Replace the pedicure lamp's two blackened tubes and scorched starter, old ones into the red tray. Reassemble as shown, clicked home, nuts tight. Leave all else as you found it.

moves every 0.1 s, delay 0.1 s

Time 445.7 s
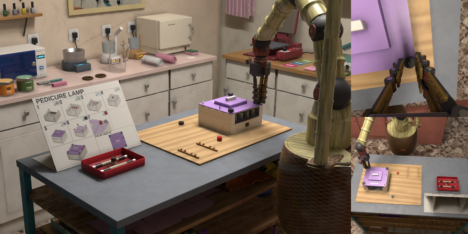C519 R595682851500600500581500558025e618552768

hold
R500498498500501500510
hold
hold
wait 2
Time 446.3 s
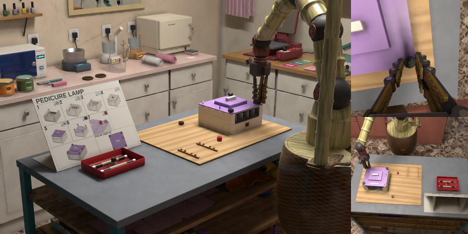C519 R595682851500600500582500558032e618552768

hold
hold
hold
R500486498
R499474498501499500500
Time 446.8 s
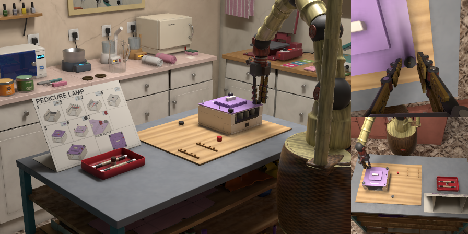C519 R595682851500600499582500557035e618552769

R490463499501493500500
R479462498500485500500
R461465499500471500500
R448471499500459500500
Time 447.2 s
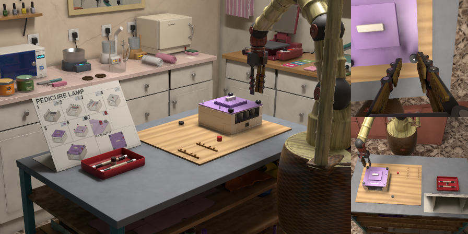C519 R587667851500600501568500573035e617547763

R439479499500452500500
R437484499500450500500
R436490498500450500500
R436494498500451500500
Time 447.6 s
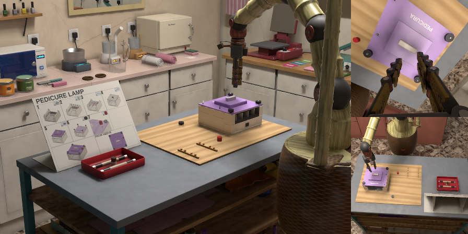C519 R561661851500600500505500600035e606550764

R437501498500451500500
R437506499500451501500
R438512499500450501500
R440517499500450501500
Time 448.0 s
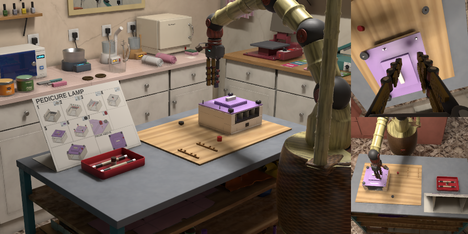C519 R535663851500600499440501580035e592559769

R443525498501451501500
R447533498501451501500
R454542499501451501500
R462548499500451500500
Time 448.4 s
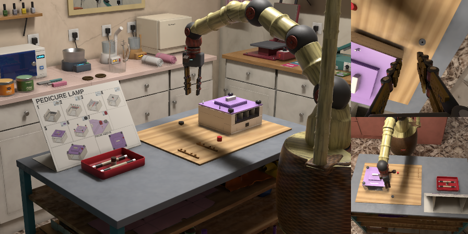C519 R513676851501600499403501523035e578574774

R473552500501454501500
R482551500501460501500
R493544499501472501500
R498533499501484501500
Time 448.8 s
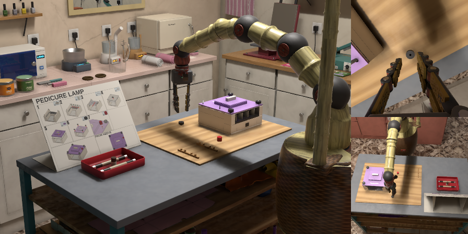C519 R504697851501600499405501468035e570589778

R501517500
R501505500
R501499499500500501500
hold
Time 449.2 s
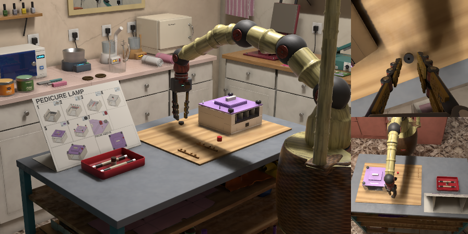C519 R504702851500600500407500462035e570591778

hold
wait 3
R502498500
hold
R502498499
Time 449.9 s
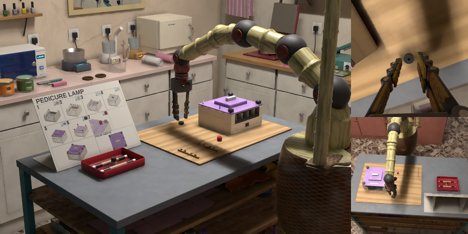C519 R504702851500600500407500462035e570591778

hold
hold
hold
R501505499
R502512500
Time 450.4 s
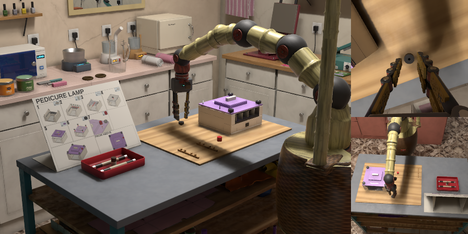C519 R504702851500600500407500462035e570591778

R502516499
R501513499
R501507499
hold
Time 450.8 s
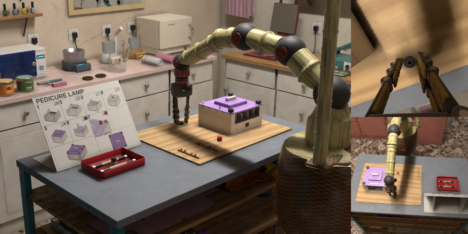C519 R504708851500600499407500462035e569594779

hold
R501497499500500500483
hold
hold
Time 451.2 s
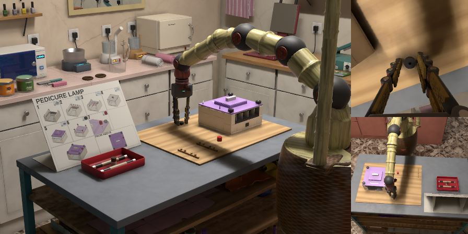C519 R505708851500600499407500462035e569595779

hold
hold
hold
hold
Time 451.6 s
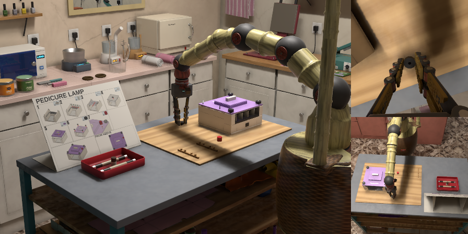C519 R505708851500600499407500462026e569595779

hold
hold
R501499499501500500504
hold
R501498498500500500500
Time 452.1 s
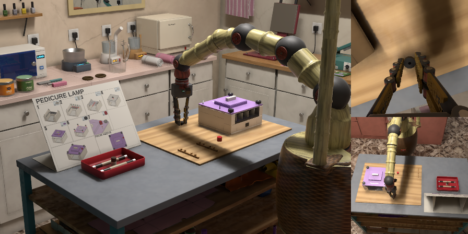C519 R505708851500600500407500462025e569595779

hold
hold
hold
hold
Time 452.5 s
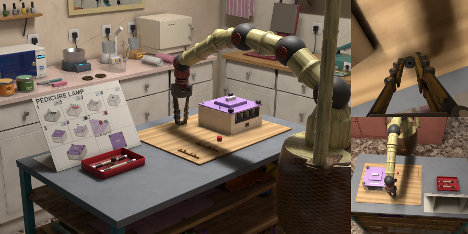C519 R505708851500600500407500462025e569595779

R501486499500493500500
R501474499500484500500
R502465499501470500500
R504467498500457500500
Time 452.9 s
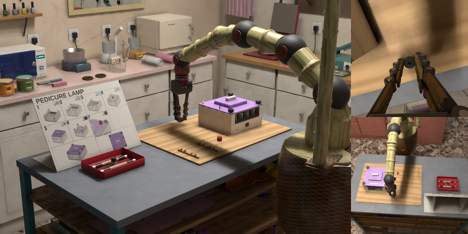C519 R505701851500600500418500443025e570590778

R505468498500450499500
R506468499500448499500
R508469498501448499500
R510469498500448500500
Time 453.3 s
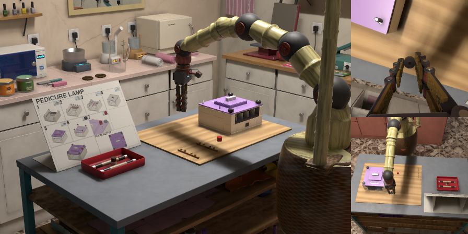C519 R507688851500600500476500403025e573582776

R513470497500448500500
R515470498500448499500
R518473497500449499500
R520475497500449499500
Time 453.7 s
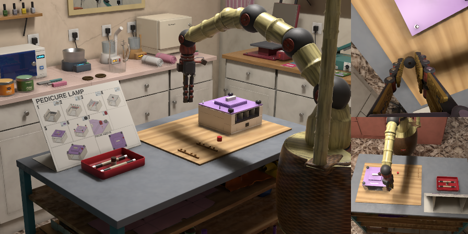C519 R511678850500600500539500408025e576576774

R523479496500448500500
R525482495500448500500
R528487495500448499500
R529492495501450499500
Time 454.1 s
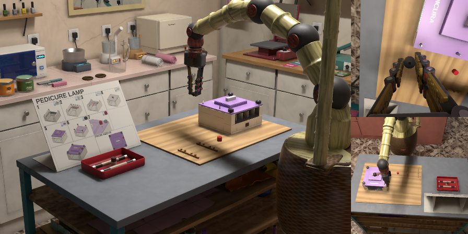C519 R522670849500600500594500465025e584565770

R525499495500461499500
R519505496500475499500
R510505498500488499500
hold
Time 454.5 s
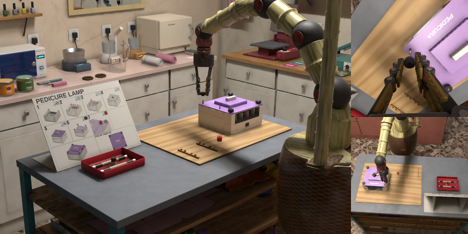C519 R530671848500600500600500504025e588562769

R500498499500499500500
R501498498
hold
hold
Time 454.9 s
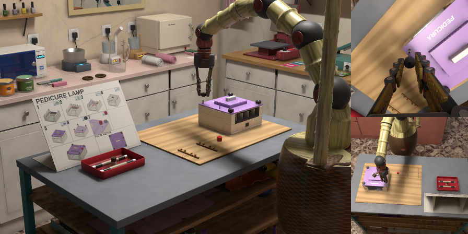C519 R530672848500600500600500506025e588562769

R501502502
R501506506
R501508507
R500507506
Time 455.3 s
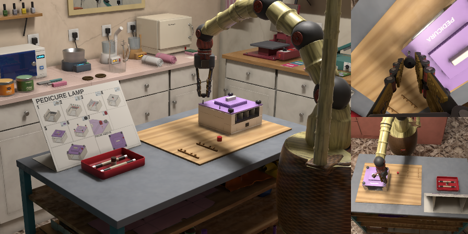C519 R530674850500600500600500506025e588563770

R501506503
R501506500
R501507498
R501507498
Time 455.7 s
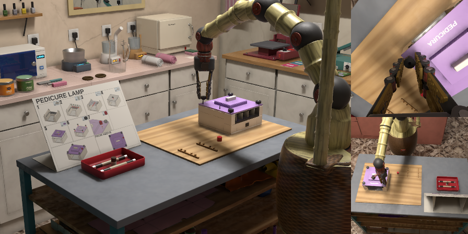C519 R530677851500600500600500506025e587565772

R501505498
R501505498500500500500
hold
hold
R501502499
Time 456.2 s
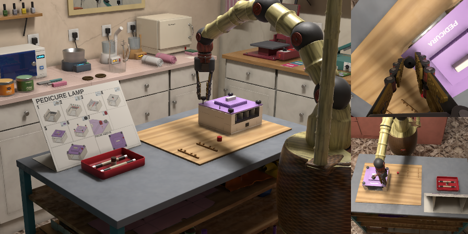C519 R530677851500600501600500506025e587566772

R501498499
hold
hold
hold
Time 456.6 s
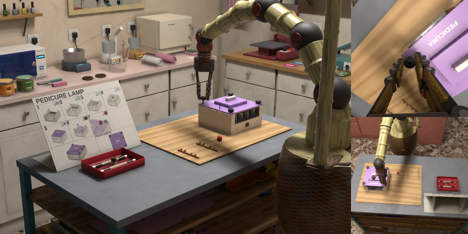C519 R530678851500600500600500506025e587566772

hold
hold
hold
R500499499
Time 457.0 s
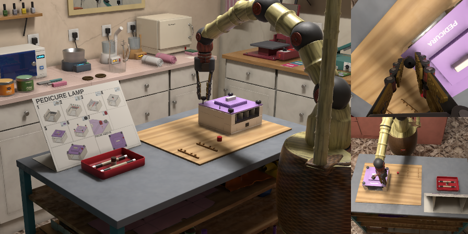C519 R530677851500600500600500506025e587565772

R500501499
R501502498
R501503498
hold
hold
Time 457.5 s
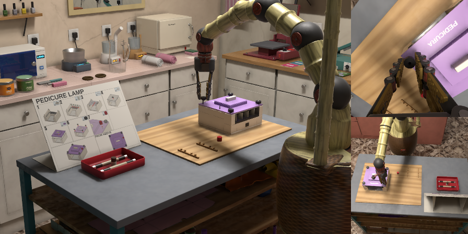C519 R530677851500600500600500506025e587566772

R501503499
hold
R502502497
R501502497
R500502498
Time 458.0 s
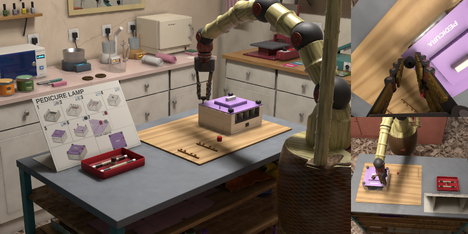C519 R530677851500600501600500506025e587565772

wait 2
R500502499
hold
R500502500
R501502500
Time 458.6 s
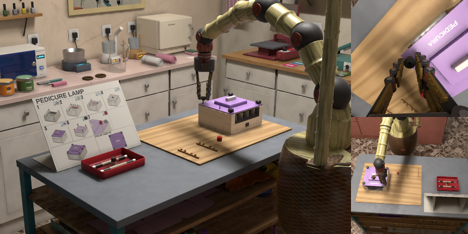C519 R530677851500600500600500506025e587566772

R502502500
hold
R502498498
hold
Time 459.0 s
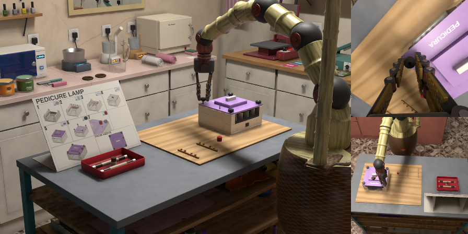C519 R530679852500600500600500506025e587566773

R501500498500500500500
R501502498
R501503498
R501503498500500500500
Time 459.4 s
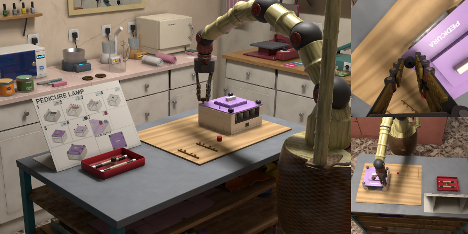C519 R530679851499600500600501506025e587567773

R501502499
R501502499
R501501499
R501501499
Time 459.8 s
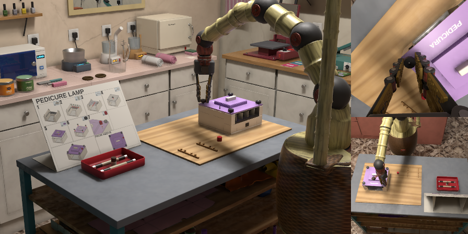C519 R530681851499600500600501506025e587567773

R501501499500500501500
R501502499
R501503499
R501503499500500500500
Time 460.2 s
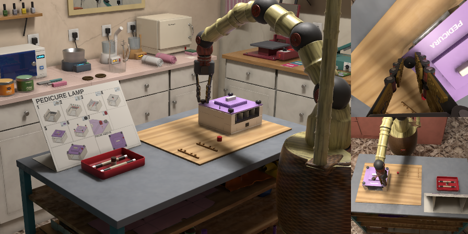C519 R530681852499600500600501506025e587568773

hold
R500503499500500499500
hold
R501502498
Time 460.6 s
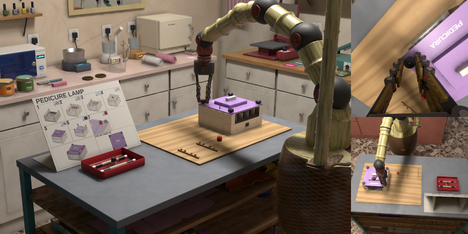C519 R530681852500600500600500506025e586568773

R501499499
hold
hold
hold
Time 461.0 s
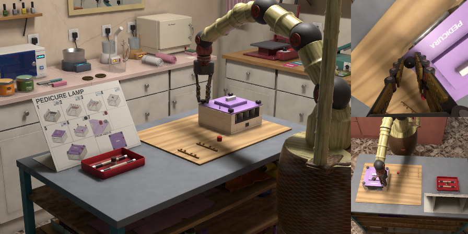C519 R530681852500600500600500506025e586568773

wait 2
R500499499500502500500
R500499499500512500500
R501499499500525500500
R501500499500541500500
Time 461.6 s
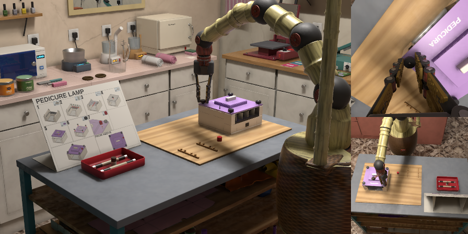C519 R530681852500600500599500489025e586568773

R501499499500553501500
R501500499500560501500
R501500499500561501500
R501500499500561501500
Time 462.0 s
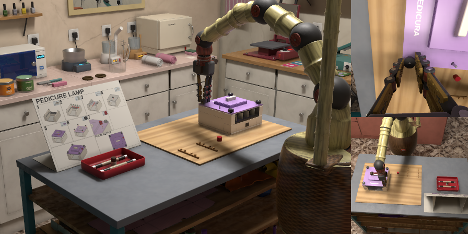C519 R530681852500600500562500422025e586568773

R501500499500561501500
R501500498500561501500
R500499498500561500500
R500499498500561500500
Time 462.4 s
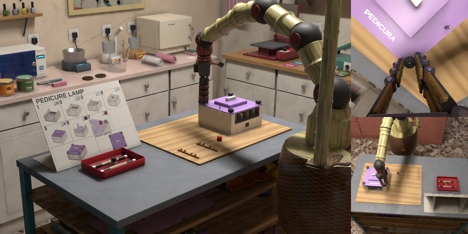C519 R530681851500600500481500402025e586568773

R500499498500561501500
R500500498500561501500
R500500499500561501500
R500499499500561501500
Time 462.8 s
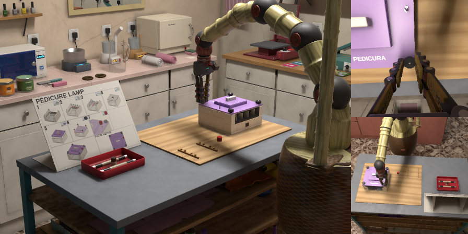C519 R530681851501600500419501441025e586568773

R500499499500561501500
R500499499500561502500
R500499499500561502500
R500499499500561502500
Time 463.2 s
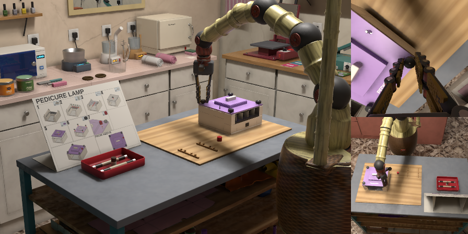C519 R530681851501600500403501522025e586568773

R500499499500561501500
R500499499500561501500
R500499499500561501500
R500499499500561501500
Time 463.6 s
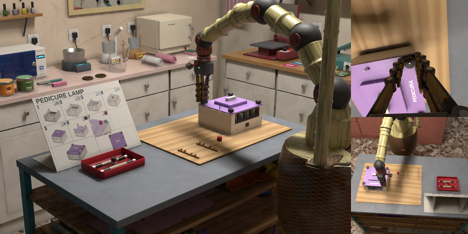C519 R530681851500600499463501593025e586568773

R500499499500559501500
R500499499501549501500
R500499499500536500510
R500499499500520500500
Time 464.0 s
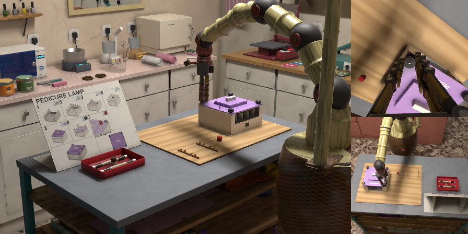C519 R530681851500600500531500595025e586568773

hold
R500499499
hold
hold
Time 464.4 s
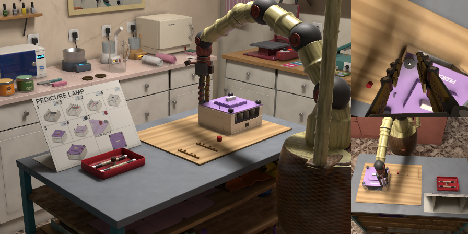C519 R529682852500600500537500593035e586568773

hold
hold
R501498499500489500500
R501498499501475500500
R501498499501458500500
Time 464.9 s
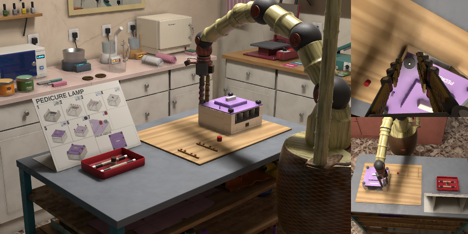C519 R530682852500600500528500596035e586568773

R500498498500446500500
R500498498500440500500
R501499499500439500500
R501499499501439499500
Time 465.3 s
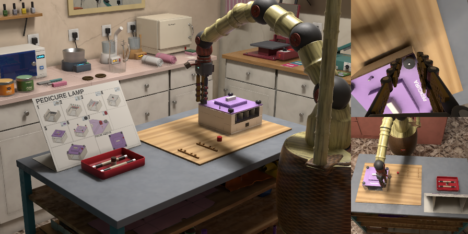C519 R529682851499600500445500584035e586568773

R501498499501439499500
R500498498500439500500
R501498498500440500500
R501498499500440499500
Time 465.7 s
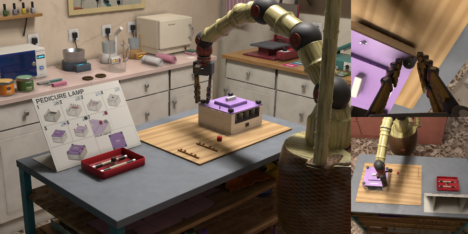C519 R529682851500600499403500524035e586568773

R501498499501439499500
R500498499501439500500
R501499498500439500500
R501498499500439499500
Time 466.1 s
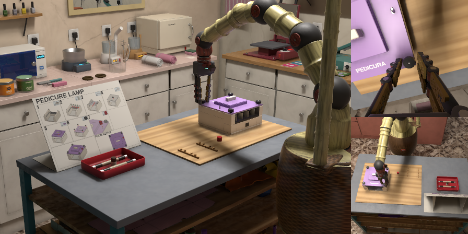C519 R530682851500600500425500434035e586568773

R501498499501439499500
R500498499501439500500
R500499498500439500500
R501498499500439500500
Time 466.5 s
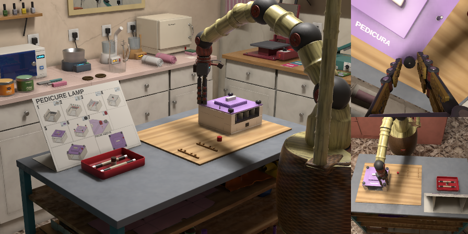C519 R530682851500600500501500400035e586568773

R501498499501439499500
R501498499501439500500
R500499498500439500500
R501498498500439500500
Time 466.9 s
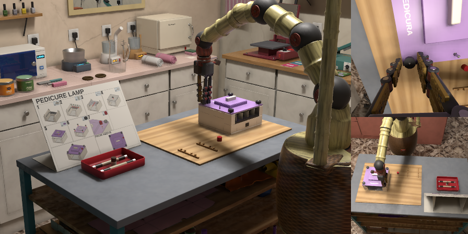C519 R530682851500600500576500435035e586568773

R501498499501441499500
R501498499501451500500
R500498498500464500483
R500498498500481500500
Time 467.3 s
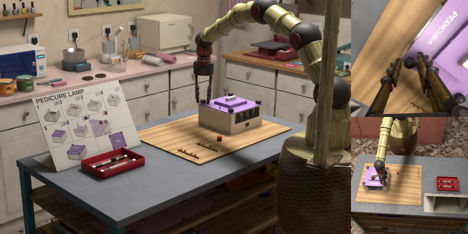C519 R530682852500600500600500494035e586568773

R500498499500493500500
hold
hold
hold
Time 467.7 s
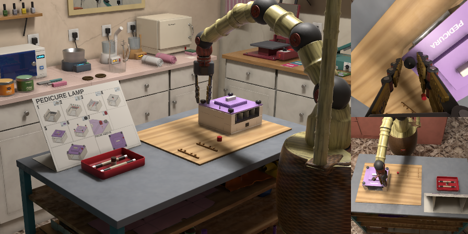C519 R530682852500600500600500506031e586568773

hold
hold
hold
hold
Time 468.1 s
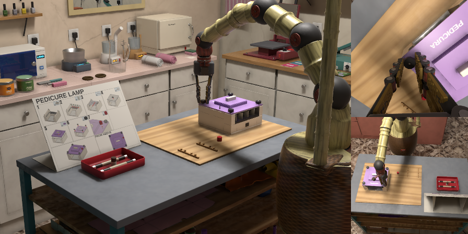C519 R530682852500600500600500505025e586568773

R501498498501502500500
R501498498501512500500
R501498498500525500500
R501498498500541500500
R501498498500553500500
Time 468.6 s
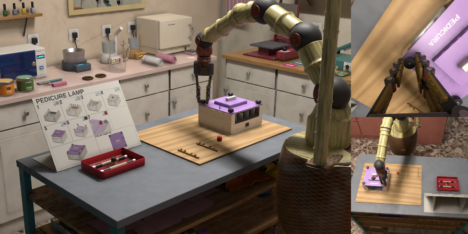C519 R530682852500600500598500482025e586568773

R500498498499559501500
R500498498499561501500
R500498498500561501500
R500498498500561501500
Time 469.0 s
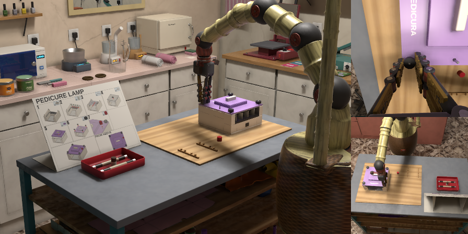C519 R530682852500600500562500422025e586568773

R500498498500561501500
R500498499500561501500
R500498499500561501500
R500498499500561501500
